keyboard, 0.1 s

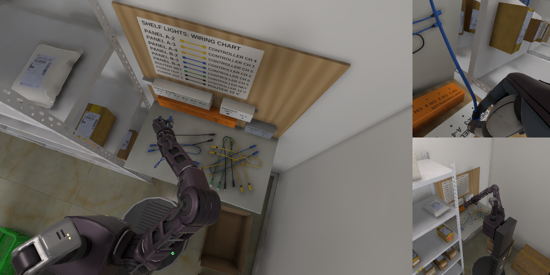R -148 834 362, 34 50 80, -92 34 18, 2, tips 12 27 104, 14 46 106, 5 38 53, -9 36 47, -18 35 43. Base. Camera 1977, 1 94 33, 100 -1 0

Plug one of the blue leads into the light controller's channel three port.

> d4 r14 s5 q1 l1 x2
